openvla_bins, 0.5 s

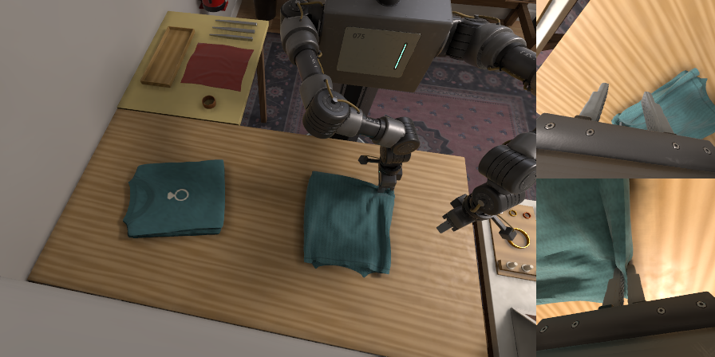R 406 34 1087, 10 56 82, 18 -82 54, 7. L 521 131 864, 3 45 89, -91 38 -16, 52. Base. Camera 1016, -3 -46 -89

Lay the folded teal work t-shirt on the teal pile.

114 107 136 128 115 108 16 128 128 128 128 128 128 119 128 128 128
